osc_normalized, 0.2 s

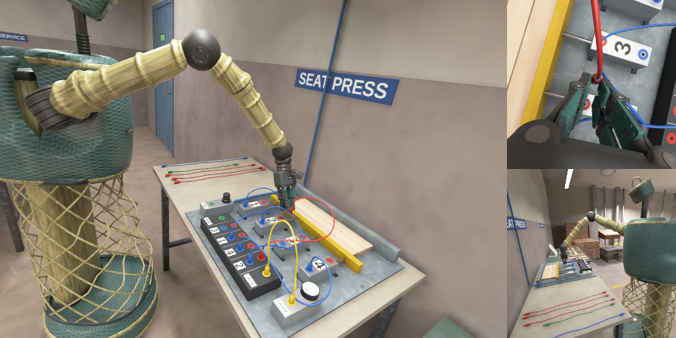R 906 -168 133, 20 -34 -92, -86 -51 0, 14. Base. Camera 688 -1067 649, 6 92 -38, 99 -1 12

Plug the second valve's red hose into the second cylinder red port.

[-0.051, 0.091, -0.051, 0.003, -0.014, 0.000, 1.00, 0.000, 0.000, 0.000]
